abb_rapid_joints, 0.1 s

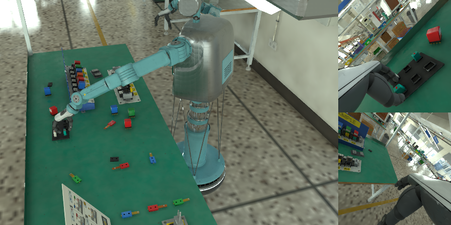R joints 62 74 -36 131 67 -87 49, 442 -320 1076, 0 0 -100, 100 0 0, 96, tips 15 -11 123, 21 104 124, 4 105 125. L joints 87 69 -120 54 82 -25 45, 493 681 834, 0 0 -100, -75 -66 0, 36, tips 15 -21 124, 22 -72 125, 4 -72 125. Torso joints 310. Base. Camera -619 1693 1993, 36 -72 -59, -89 -46 3
T_ROB_R: MoveAbsJ [61.8,74.0,-36.3,130.6,66.8,-87.0,48.6], vmax, fine, tool0;
T_ROB_R: g_MoveTo 96.0;
T_ROB_R: Set_thumb [15.3,-10.9,123.4];
T_ROB_R: Set_index [21.3,104.2,124.3];
T_ROB_R: Set_middle [4.0,105.2,125.2];
T_ROB_L: MoveAbsJ [87.3,68.9,-119.9,53.8,82.4,-25.1,44.6], vmax, fine, tool0;
T_ROB_L: g_MoveTo 35.7;
T_ROB_L: Set_thumb [15.2,-21.5,124.3];
T_ROB_L: Set_index [21.6,-71.9,125.3];
T_ROB_L: Set_middle [4.0,-72.4,125.1];
Set_torso [309.6];
Set_base [0.0,0.0,0.0];

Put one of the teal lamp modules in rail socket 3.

T_ROB_R: Set_thumb [14.7,-11.6,123.2];
T_ROB_R: Set_middle [4.1,105.8,125.1];
T_ROB_L: MoveAbsJ [86.8,68.6,-119.9,53.4,82.5,-24.6,44.7], vmax, fine, tool0;
T_ROB_L: g_MoveTo 35.6;
T_ROB_L: Set_thumb [15.3,-21.4,124.3];
T_ROB_L: Set_index [21.5,-71.9,125.2];
T_ROB_L: Set_middle [4.1,-72.4,125.1];
Set_base [0.1,0.2,0.0];
